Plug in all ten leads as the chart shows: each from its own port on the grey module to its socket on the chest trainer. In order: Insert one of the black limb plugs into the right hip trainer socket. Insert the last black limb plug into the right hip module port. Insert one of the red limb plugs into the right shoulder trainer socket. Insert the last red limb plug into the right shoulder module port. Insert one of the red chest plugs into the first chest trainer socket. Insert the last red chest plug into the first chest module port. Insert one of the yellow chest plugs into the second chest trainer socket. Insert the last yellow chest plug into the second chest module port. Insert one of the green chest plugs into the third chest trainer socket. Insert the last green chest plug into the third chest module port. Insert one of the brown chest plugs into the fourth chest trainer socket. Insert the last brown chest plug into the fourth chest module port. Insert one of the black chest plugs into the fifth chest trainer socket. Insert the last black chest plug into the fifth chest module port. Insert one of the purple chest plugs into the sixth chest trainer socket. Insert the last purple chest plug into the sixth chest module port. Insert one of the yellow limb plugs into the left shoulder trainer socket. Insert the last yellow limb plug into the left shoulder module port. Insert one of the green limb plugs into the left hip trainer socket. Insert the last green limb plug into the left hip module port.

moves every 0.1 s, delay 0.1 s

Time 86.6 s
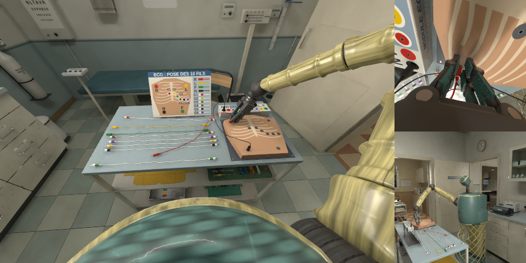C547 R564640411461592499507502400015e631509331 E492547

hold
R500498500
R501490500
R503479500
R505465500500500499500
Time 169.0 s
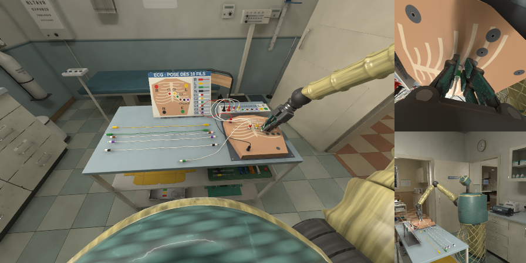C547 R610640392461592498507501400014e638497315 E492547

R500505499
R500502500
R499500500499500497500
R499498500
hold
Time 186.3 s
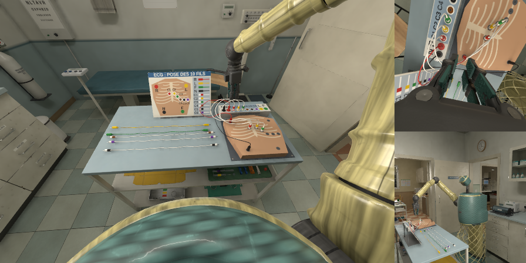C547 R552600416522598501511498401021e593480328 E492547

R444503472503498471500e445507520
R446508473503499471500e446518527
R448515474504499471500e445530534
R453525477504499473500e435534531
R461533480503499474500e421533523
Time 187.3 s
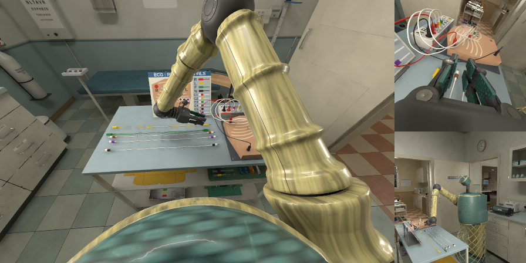C547 R510631394591539513515499401021e522508349 E492547

R497533497e496530514
R499521498e499517508
R499509499
hold
hold
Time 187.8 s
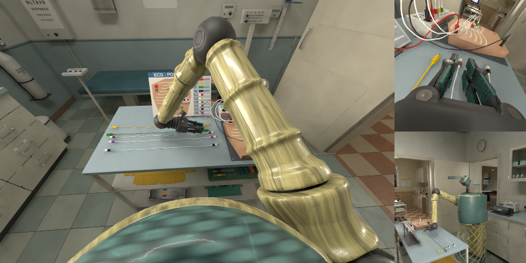C547 R508644393592537513515499401021e516523356 E492547

hold
hold
R506503500500502501500
R512507501500504501500
R516510502500504500500
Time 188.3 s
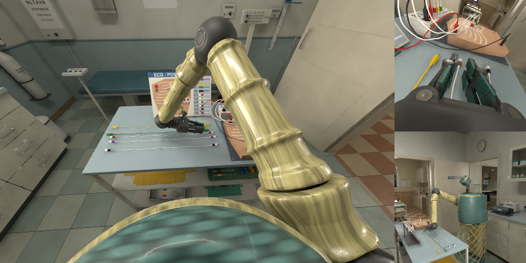C547 R509644393592537512514500401021e517523356 E492547

R517510502500503500500
R517507501
R517504501501501500500e512501504
R516502501
R515502501
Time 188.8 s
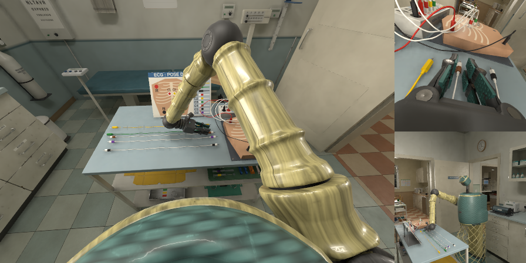C547 R519648394592538508508500400021e522525359 E492547

R510504500
R505505500
hold
hold
R501502500500500500490
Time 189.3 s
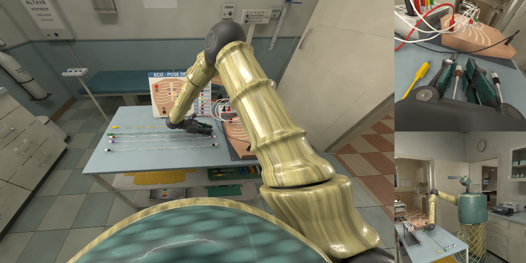C547 R523650394592538508508500400021e524526359 E492547

R501502500500500500490
R501502501500500500481
hold
hold
hold
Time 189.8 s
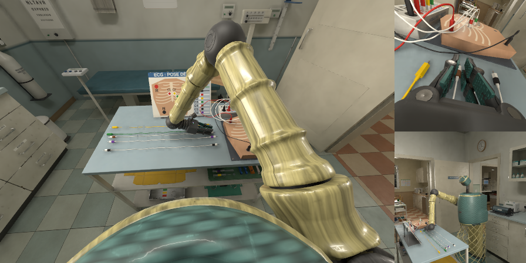C547 R523650394592537508508500400014e524526359 E492547

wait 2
R493500500
R483496499e493500498
R473487498e490496495
R470476497e489488491
R477460498e495475487
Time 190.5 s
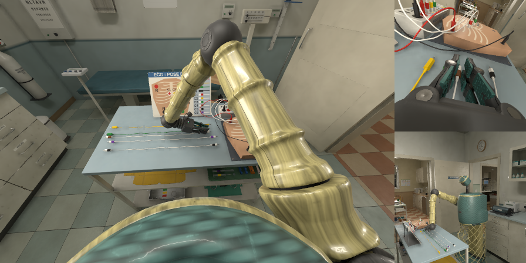C547 R515646394592538508508500400014e521525358 E492547

R489446499500500501500e507461484
R502440500500500504500e522452482
R512440501499500508500e537449481
R524445502498501513500e557450481
R535453502498501518500e573451478
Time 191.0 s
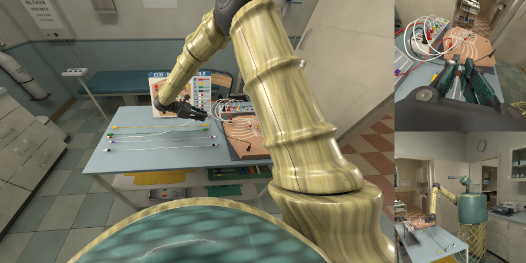C547 R514617394588546508509500400014e529504349 E492547

R543467502498501521500e577458477
R545478503499501521500e581471478
R545487503499500520500e585484481
R546495503498500520500e586494482
R547498503498500520500e585502481
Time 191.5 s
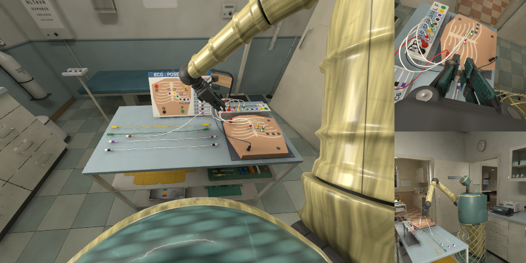C547 R537603395565576506509500400014e572485338 E492547

R546500503499501519500e584509478
R545500503499501519500e583516476
R545501502499500519500e581521473
R546501502499500519500e579527470
R546502502498500519500e576534468
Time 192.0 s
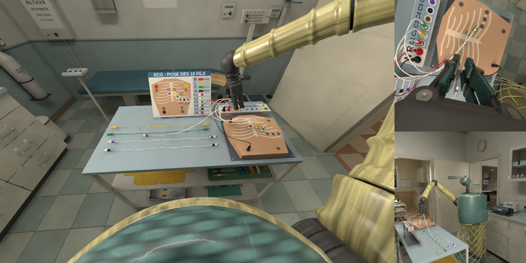C547 R561603397533594503508501400014e617491326 E492547

R545502503498500520500e571539466
R545502502499501519500e565543465
R545502502499501519500e560547465
R546503502499500520500e554551465
R547504502499500520500e548554465
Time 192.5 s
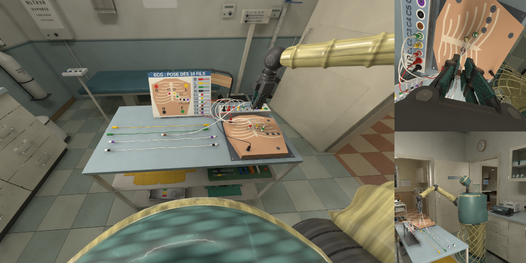C547 R586604399495600500507501400014e656513307 E492547

R549504500498500519500e542555466
R551505497498500517500
R549506493499500514500
R538507485500500509500
R523508480500500504500
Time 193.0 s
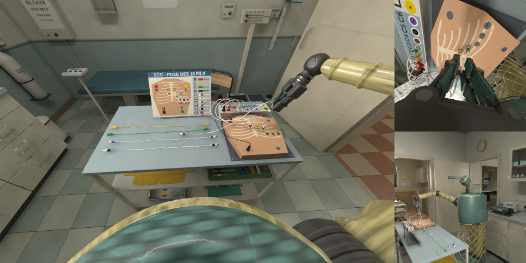C547 R613607397463593498507501400014e677542288 E492547

R509510479
R499515481499500499500e509530485
R495526485
R495537488
R496540493
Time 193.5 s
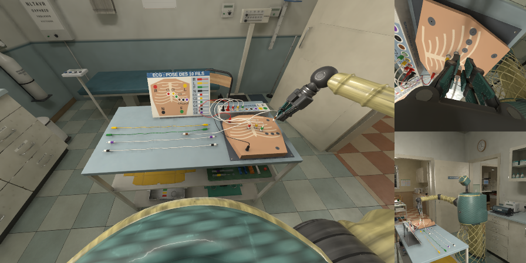C547 R615618388461592498507501400014e682560278 E492547

R497538497
R498529499
R499519499
R500509499
hold
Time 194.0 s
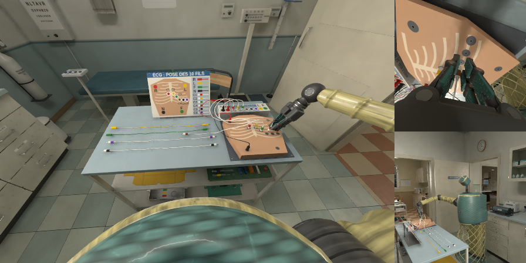C547 R615633386462592498507501400014e683563278 E492547

R500500500
hold
hold
hold
R502501500
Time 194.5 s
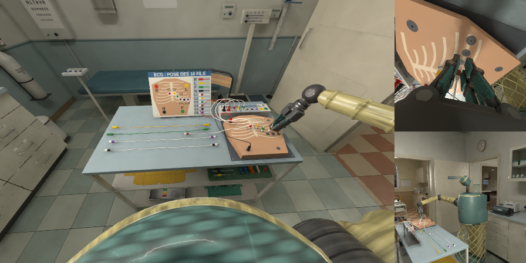C547 R617633387462592498507501400014e685564278 E492547

R501500500
hold
hold
hold
hold
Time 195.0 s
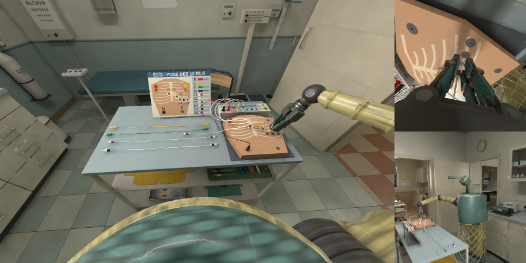C547 R617634387462592498507501400014e684564277 E492547

Re499493501
Re498485502
R499499500e498482501
Re497482503
R499500500e496479504
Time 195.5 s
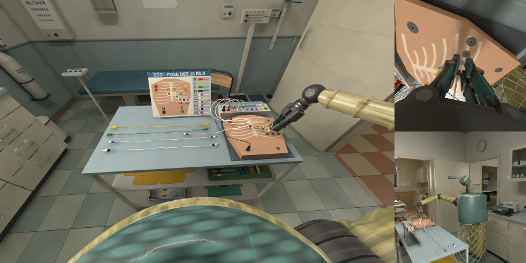C547 R617634387462592498507501400014e684559278 E492547

Re494475506
Re493471505
Re491469507
Re490468507
Re488468509
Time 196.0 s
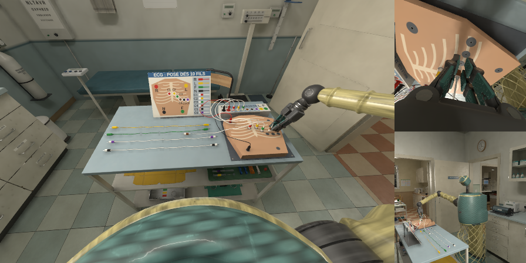C547 R617634387462592498507501400014e680544281 E492547

R498498500500499500500e487468509
Re486469510
Re486471509
hold
hold
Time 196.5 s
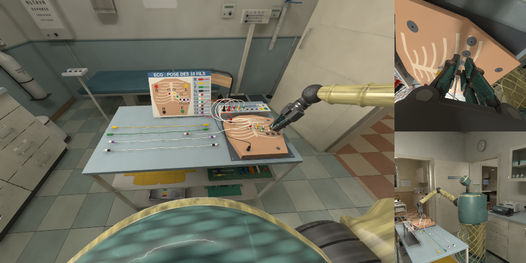C547 R617634387462592498507501400014e674527286 E492547

hold
hold
hold
R496501497
R494503495
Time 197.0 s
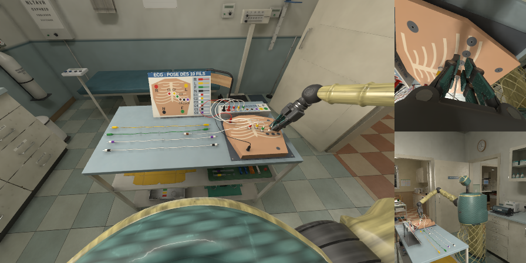C547 R617634387462592498507501400014e673526286 E492547

R495505497501500499500
R497506499
R499506499500500500500
R500506499
hold
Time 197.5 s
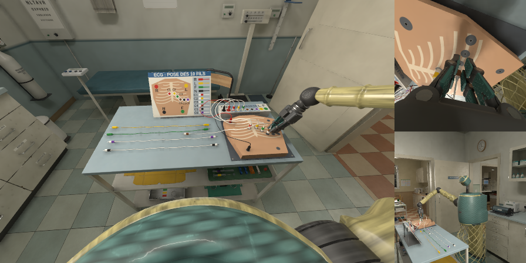C547 R616637386462593498507501400014e673526287 E492547

hold
hold
hold
R499500500
hold
R499502500
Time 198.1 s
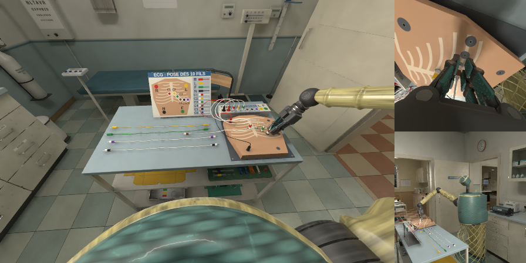C547 R616637386462593498507501400014e673527287 E492547

R499505500
R499507500
R499509500
R499510500
R500511499
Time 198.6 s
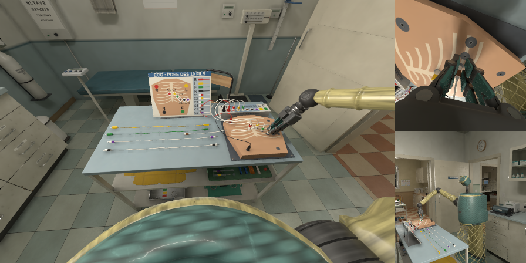C547 R616639386461592498507501400014e673528288 E492547

R500508500500501500500
R500507500500501500500
R499505500
R499502500500500498500
R499499500
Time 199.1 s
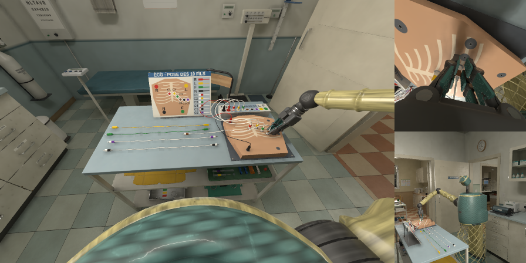C547 R616639386460592498507501400014e674530287 E492547

R499498500500500498500
R499497500
hold
hold
R499499499
hold
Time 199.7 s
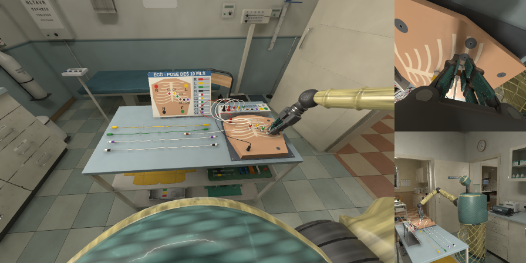C547 R616639385462593498507501400014e673527288 E492547

hold
hold
R499499500500500500500
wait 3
R499499499500500500510
R499499499500500500507
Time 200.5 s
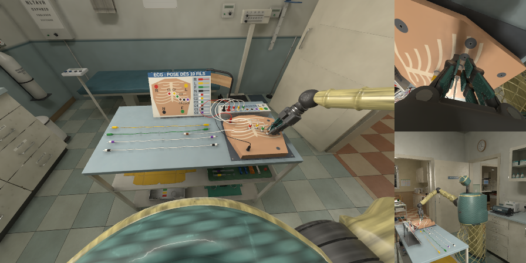C547 R616639385462593499507501400014e673527288 E492547

hold
R500500500
R500498500
R502488500
R504476500
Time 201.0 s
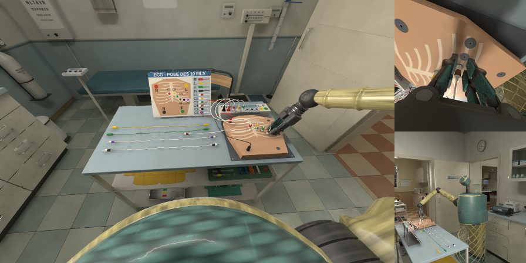C547 R616638385462592498507501400021e673527287 E492547

R507462501500500499500
R507456500500501497500e494478487
R500459500500503495500e489471491
R492466500499506493500e483465497
R489469500499507492500e477459500
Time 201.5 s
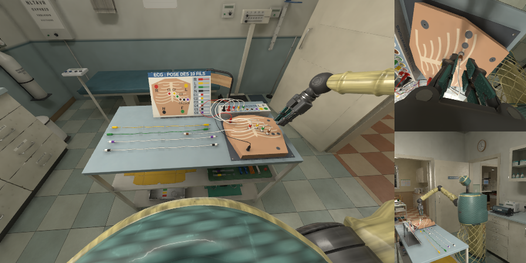C547 R619620386465594500505502400021e670517281 E492547

R484471500499511491500e469452503
R472475499498519488500e463452509
R462482498497525485500e463460515
R460491499496528485500e466472522
R463496499495529486500e462475528
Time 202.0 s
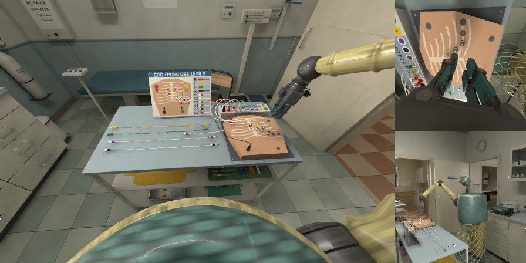C547 R605606385489599504470500405021e654494285 E492547

R466498499494529488500e449469533
R465498500493529489500e438466536
R463498501491530490500e435472538
R464499501490530491500e439482537
R466500502489529493500
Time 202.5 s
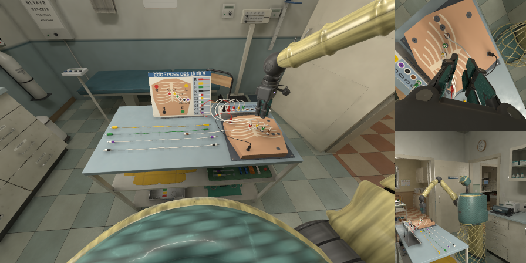C547 R586606385511599489424501435021e624477303 E492547

R467500502488529494500
R466500503487529495500
R466500503487529497500
R468501504487530499500e479513527
R470501504487530500500e487516525
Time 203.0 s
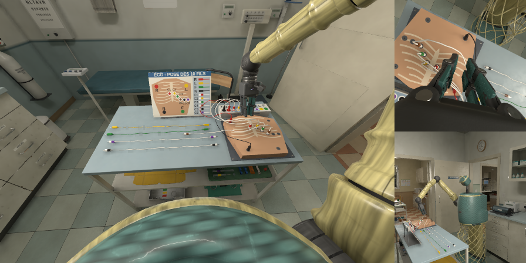C547 R567606386507592461401501485021e598476321 E492547

R470502504486529501500
R470502504486529503500
R471502504487530505500
R473503504488530506500
R474503504488530508500
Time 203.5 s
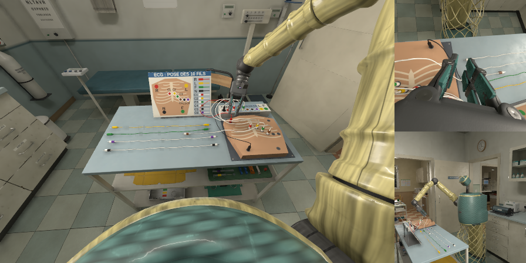C547 R550607388476579444408501540021e593484332 E492547

R473503504489530509500
R474503503491530510500e531514500
R475504502492530511500
R476505502493531513500
R474508501494531513500
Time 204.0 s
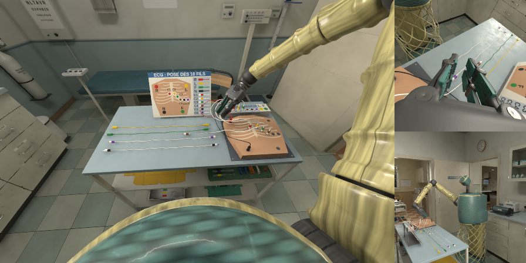C547 R535610390435561455443501582021e603492335 E492547

R472511500495531513500
R468516500497530513500
R462524501499528513500
R458533501500524510500
R459540501501514506500
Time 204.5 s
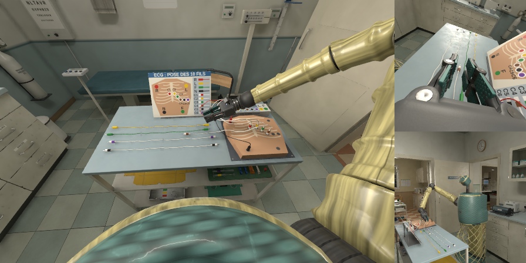C547 R516620390409540493493501600021e625507334 E492547

R461542501501506502500
R465541501
R472536500
R481526500
R488516501
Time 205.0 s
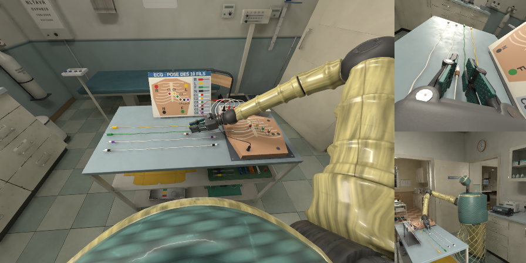C547 R497641390407538500501501600021e625532348 E492547

R495507501
R499502499501501500500
hold
hold
R500499501
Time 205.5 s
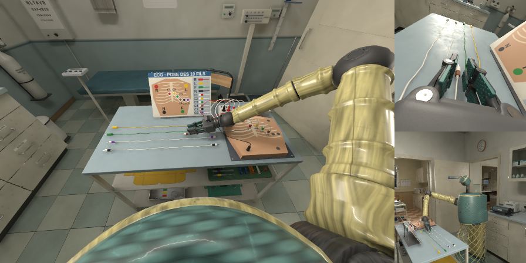C547 R495644390407538502502500600021e624538351 E492547

hold
R498501500501497500500
R495504500501494500500
R493506501500494500500
R493507501500495500500
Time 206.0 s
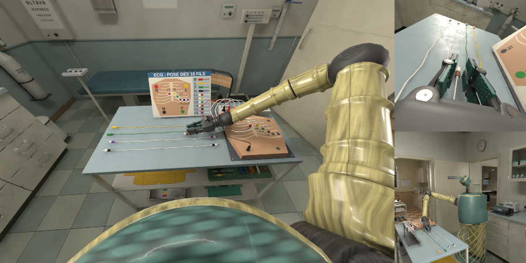C547 R493645390407537497496499600021e621537352 E492547

R494507500
R494508501
R493509500
R494509500
R497505500
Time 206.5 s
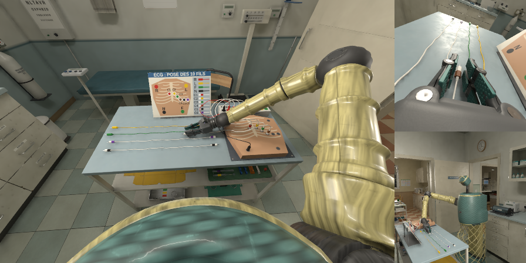C547 R490650391407537494493499600021e615539356 E492547

R499502500500500500479
hold
hold
hold
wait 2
R502494502
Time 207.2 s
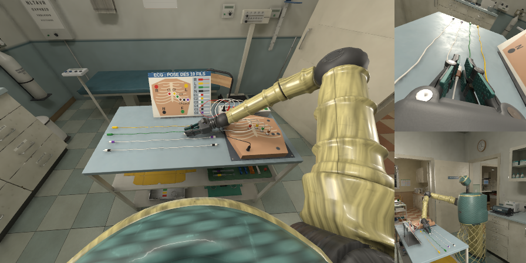C547 R490650391407537493493500600014e615540357 E492547

R504484503
R507471503500500499500
R508461503500499496500
R508452504501498490500e494445479
R507448505501497484500e488435473
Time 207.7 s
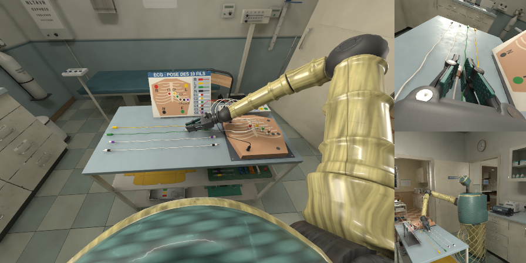C547 R492641392408538494493500600014e615529352 E492547

R507449505502493479500e466425473
R507454506503487475500e445423475
R508461506505481475500e434433478
R510467507506477477500e431446481
R513472507507475479500e438461485
